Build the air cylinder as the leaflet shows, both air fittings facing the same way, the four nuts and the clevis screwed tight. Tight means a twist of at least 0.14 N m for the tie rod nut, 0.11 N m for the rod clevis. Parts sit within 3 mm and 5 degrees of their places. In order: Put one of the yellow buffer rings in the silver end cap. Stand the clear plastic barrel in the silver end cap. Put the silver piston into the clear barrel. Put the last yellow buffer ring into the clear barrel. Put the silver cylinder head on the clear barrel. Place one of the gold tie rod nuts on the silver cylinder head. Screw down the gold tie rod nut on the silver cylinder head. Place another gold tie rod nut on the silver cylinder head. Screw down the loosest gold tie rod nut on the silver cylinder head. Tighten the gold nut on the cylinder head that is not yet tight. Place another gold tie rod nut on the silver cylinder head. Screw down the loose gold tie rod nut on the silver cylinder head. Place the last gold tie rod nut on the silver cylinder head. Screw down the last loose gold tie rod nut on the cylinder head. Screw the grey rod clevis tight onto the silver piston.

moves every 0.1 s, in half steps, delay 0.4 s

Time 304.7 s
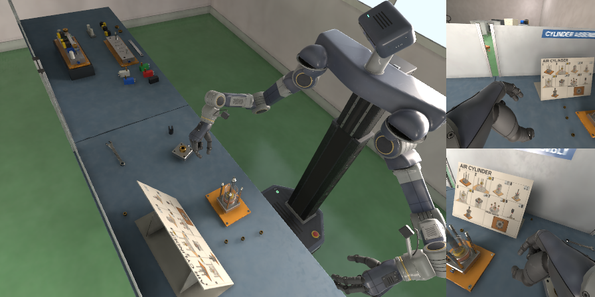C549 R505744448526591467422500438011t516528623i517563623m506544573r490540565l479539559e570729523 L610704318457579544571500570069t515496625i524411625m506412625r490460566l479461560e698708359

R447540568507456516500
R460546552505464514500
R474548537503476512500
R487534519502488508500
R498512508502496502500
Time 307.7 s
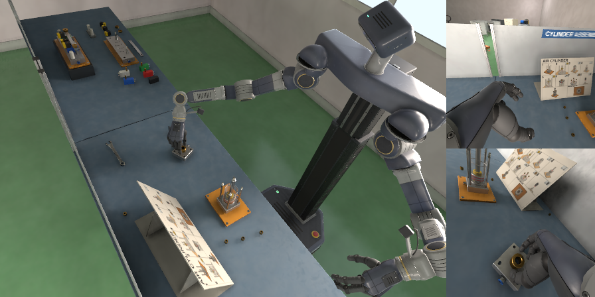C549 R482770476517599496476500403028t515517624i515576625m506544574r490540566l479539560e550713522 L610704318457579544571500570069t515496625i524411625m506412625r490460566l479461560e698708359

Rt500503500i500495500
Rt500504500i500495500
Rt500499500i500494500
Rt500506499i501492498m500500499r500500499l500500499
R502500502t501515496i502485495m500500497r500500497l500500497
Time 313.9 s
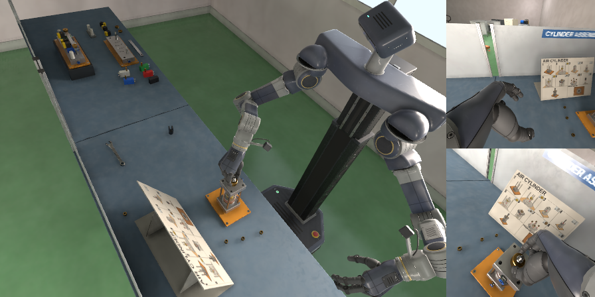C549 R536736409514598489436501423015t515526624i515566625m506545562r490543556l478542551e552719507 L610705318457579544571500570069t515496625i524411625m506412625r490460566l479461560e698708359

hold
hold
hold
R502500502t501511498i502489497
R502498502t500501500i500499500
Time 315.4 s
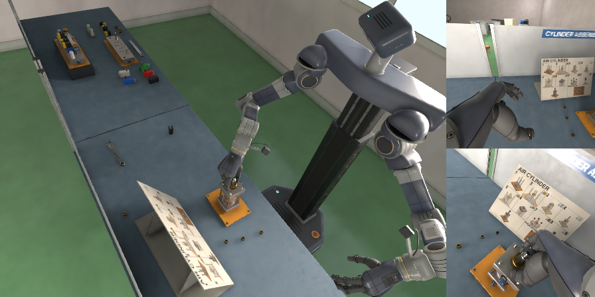C549 R536741409514598489436501423027t515518624i515575625m506544565r490543558l478541552e554721507 L610705318457579544571500570069t515496625i524411625m506412625r490460566l479461560e698708359

R502422500m500500501r500500502e459454480
R500444502r500500502
R500476502
hold
hold
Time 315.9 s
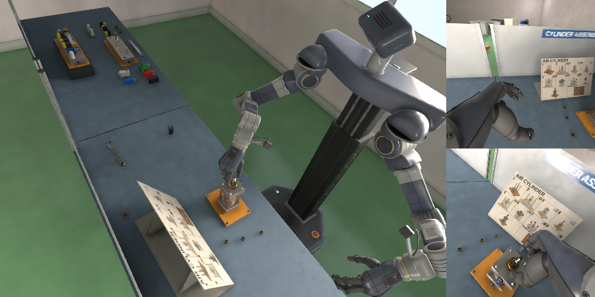C549 R536731409514598489436500423028t515517624i515576625m506543573r490540564l479539559e550717505 L610705318457579544571500570069t515496625i524411625m506412625r490460566l479461560e698708359

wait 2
Ri500501500
Rt500496501i500506501
Rt500486501i500516501
Rt500477500i500524499
Rt500476498i500523497
hold
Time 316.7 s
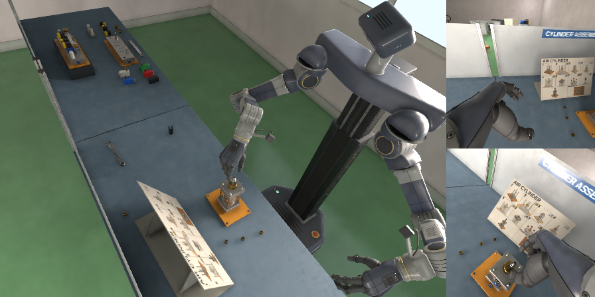C549 R536724409514598489436501423028t515517624i515576625m506543574r490540566l478539559e546713503 L610705318457579544571500570069t515496625i524411625m506412625r490460566l479461560e698708359

Rt500492498
hold
hold
R499530470502506504500t500506501i500494501
R497562436506512506500t500515501i500484500
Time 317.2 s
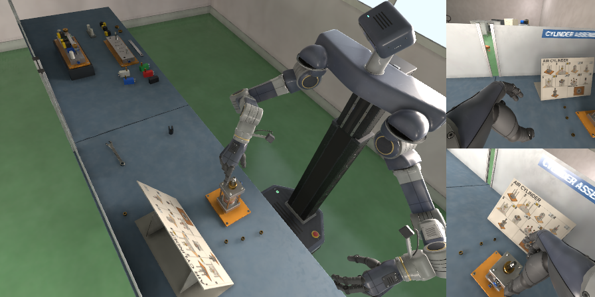C549 R536724409514598489436501423070t515489623i515605624m506543574r490540566l478539559e546713503 L610705318457579544571500570069t515496625i524411625m506412625r490460566l479461560e698708359

R499574420506516506500t500516500i500483497
R499574420506516508500t500513495i500485490
R499576424506516508500t500511489i501487484
R497578426506516508500t501511484i502489487e513492429
R497580428506514508500t501510487i502490493
R497582430504514506500t501512492i501490498
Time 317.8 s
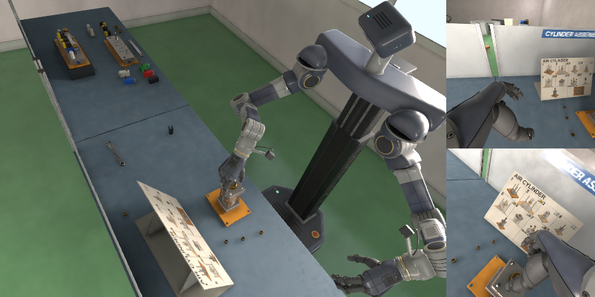C549 R535735398510599492430501428051t515501624i515590624m506543574r490540566l478539559e547714494 L610705318457579544571500570069t515496625i524411625m506412625r490460566l479461560e698708359

R499584436504514506500t501510497i501495500
R498584446504512506500t500505499i500495500
R498578460502508504500i500497500
R499568476500506504500
R500542490t500502500
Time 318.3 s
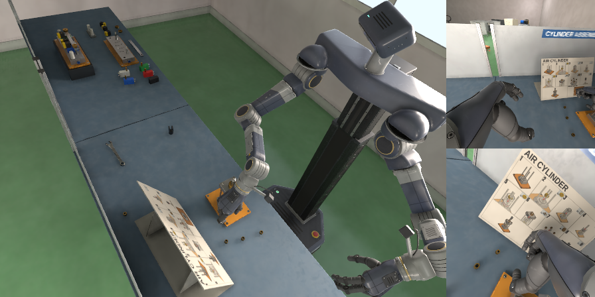C549 R534757377503600497421501439025t516518607i517572608m506543574r490540566l478539559e552712474 L610705318457579544571500570069t515496625i524411625m506412625r490460566l479461560e698708359

Rt501504500
R500500502500500500500t501505499i501494498m500500499r500500499
Rt501502500i500500499m500500501r500500501
Rt501505498i501495498m500500499r500500499l501500499
Rt500500501i499503501m500500501r500500501l501500500
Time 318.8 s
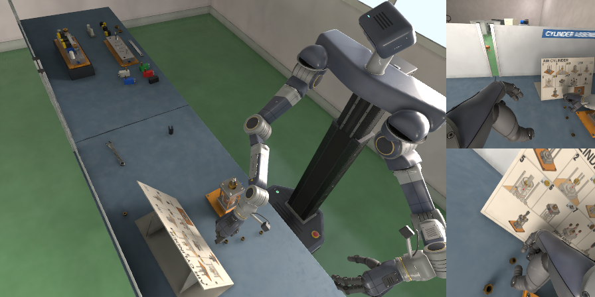C549 R534776367500600500417500444016t516524606i517567608m506543574r490540566l478539559e560712461 L610705318457579544571500570069t515496625i524411625m506412625r490460566l479461560e698708359

Rt500499500
Rl500500501
R502502504
R502516504498502500500
R502528502498504500500
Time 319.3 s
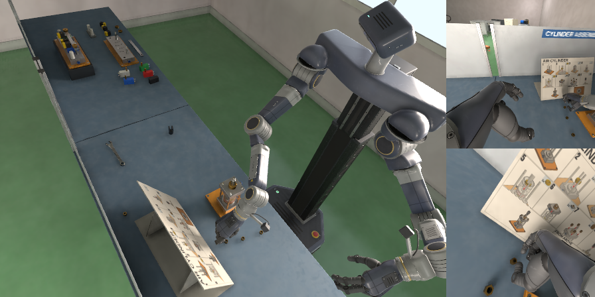C549 R534776367500600500417500444009t518530605i518563606m506543574r490540566l479539559e561712460 L610705318457579544571500570069t515496625i524411625m506412625r490460566l479461560e698708359

R500530502e509498486
R500524502
R500512502
hold
hold
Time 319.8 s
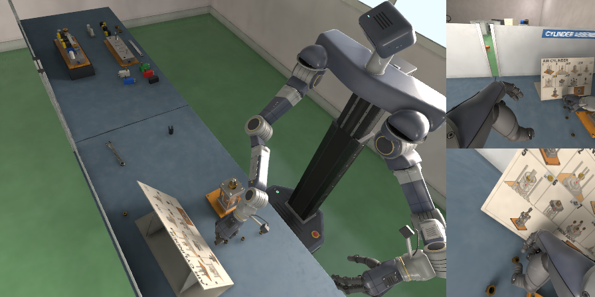C549 R534779367500600500416500446013t518527606i517567608m506543575r490540566l479539560e562712460 L610705318457579544571500570069t515496625i524411625m506412625r490460566l479461560e698708359

Rt500504500i501496500
R502500504i501495500
R502502502t500504500
R500502502t500503500i500495500
Ri500495500
Rt500502500i500495500
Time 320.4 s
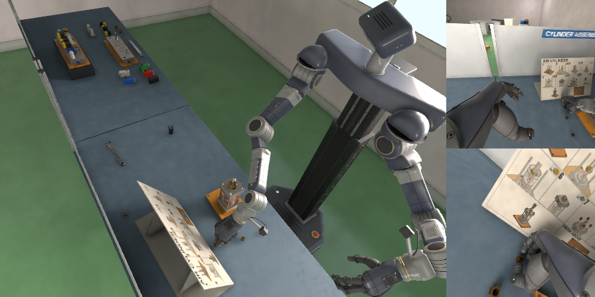C549 R534783367500600500416500446012t518528606i517566608m506543575r490540566l479539560e563712459 L610705318457579544571500570069t515496625i524411625m506412625r490460566l479461560e698708359

Rt500502500i501495500
Rt500500499i500499499r500500499
R502494504t501502498i501497498m500500498r500500498l500500498
R502466506t501505497i501495496m500500497r500500497
R500434508500496500500i501495497m500500497r500500497l501500497
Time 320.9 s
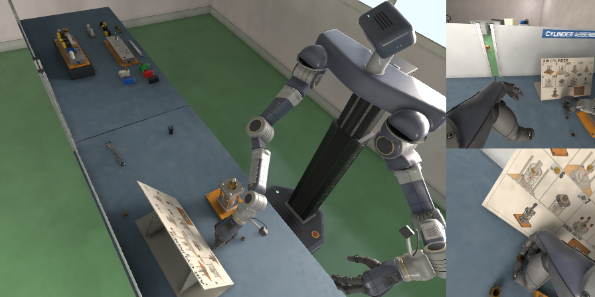C549 R534783367500600500416500446003t518533606i518559608m506543575r490540566l479539560e563712459 L610705318457579544571500570069t515496625i524411625m506412625r490460566l479461560e698708359

R495412518500488500500t500505498i501494497m500500497r500500497
R495402530500480500500t500505498m500500497r500500497l501501497e454488546
R494398536500478500500m500500497r500500497
R494398536500476500500i501493497m500500497r500500497l500500498
R494398538500472498500m500500497r500500497l500500498
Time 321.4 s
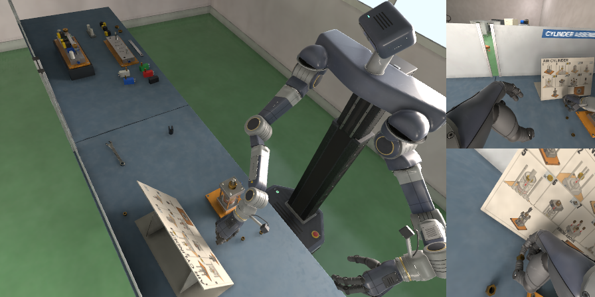C549 R534776367500600500417500445002t518534606i519558608m506543572r490540564l479539558e560712461 L610705318457579544571500570069t515496625i524411625m506412625r490460566l479461560e698708359

R494402544502468498500e462474544
R491414558502458500500m500500497r500501497l500501498
R489432572500448500500
R487462579500442498500
R486488583500440498500m500501498r499501499l500501499
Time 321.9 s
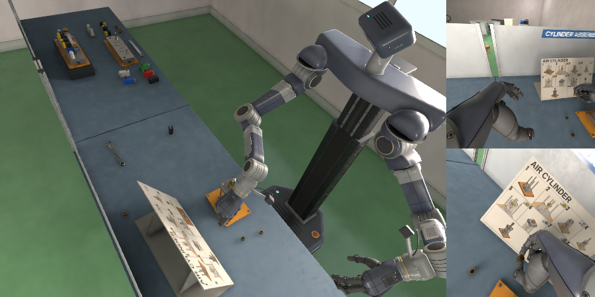C549 R532749376500600499430499428002t518534606i518558608m507543567r490540560l479540554e549709474 L610705318457579544571500570069t515496625i524411625m506412625r490460566l479461560e698708359

R486506583500438500500
R486518581500438500500
R489532572500446498500m500501499r500502499e506508550
R491538558500458498500
R495526534500476498500
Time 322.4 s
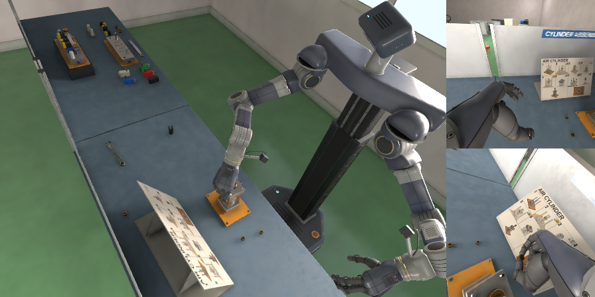C549 R529735395500600500471499404002t518534606i518558608m507544564r490541557l478541552e543708494 L610704318457579544571500570069t515496625i524411625m506412625r490460566l479461560e698708359

R497510512
R500502502500498500500
hold
R502498502
hold
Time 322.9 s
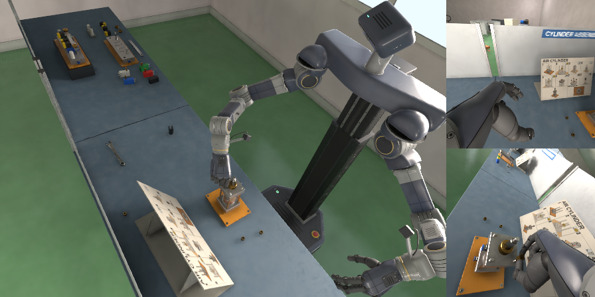C549 R526742411500600499514499401002t518534606i518558608m507545562r490543556l478542551e545711507 L610704318457579544571500570069t515496625i524411625m506412625r490460566l479461560e698708359

hold
R500506502502500500500
R500512502
R502514502
R502514502500506500500
R500508504500526500500
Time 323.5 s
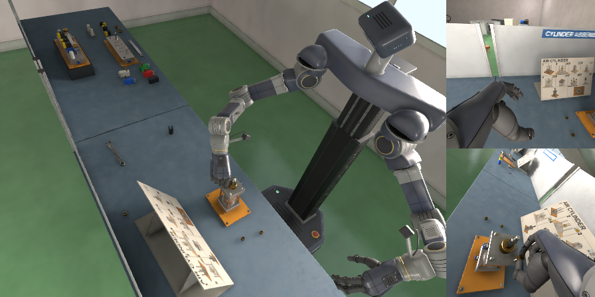C549 R526742411500600499515499401003t518534606i518558608m507545562r490543556l478542551e545711507 L610704318457579544571500570069t515496625i524411625m506412625r490460566l479461560e698708359

R502502504500548500500
R502500504500560500500
R502500504500562500500
R502500504500560500500e514516497
R502500504500556500500
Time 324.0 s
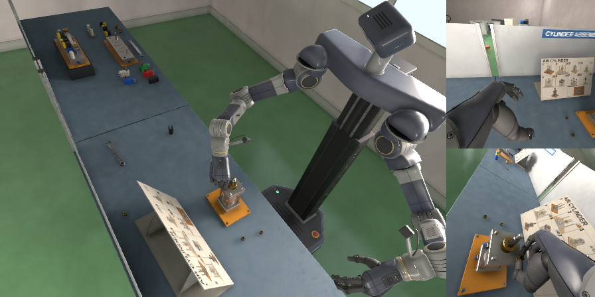C549 R526745411500600500506500400003t518534606i518558608m507545562r490543556l478542551e547713507 L610705318457579544571500570069t515496625i524411625m506412625r490460566l479461560e698708359

R502500502500536502500
hold
R502500502502502500500
hold
hold
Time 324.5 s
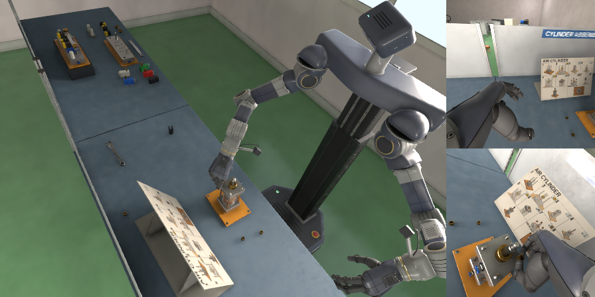C549 R526745411500600500453500412003t518534606i518558608m507545562r490543556l478542551e551718508 L610704318457579544571500570069t515496625i524411625m506412625r490460566l479461560e698708359

hold
Rt500502499i501496498
Rt500499500i500499500
Rt500498500i500501500
Rt500497500i499503500
R500500502t500496501i499504500
R500500502t500496500i500504500
Rt500499500i500504500m500499504r500498504l500499501
